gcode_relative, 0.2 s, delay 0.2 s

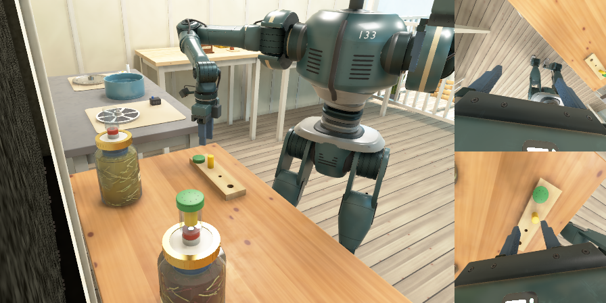R 295 -325 131, 1 0 -100, -98 -20 -1, 43. L 331 253 437, 0 0 -100, 0 -100 0, 110. Base. Camera 1072 226 568, -76 -46 -45, -53 85 2

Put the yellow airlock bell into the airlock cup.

T1 G91 G1 X-0.4 Y0.8 Z-2.9
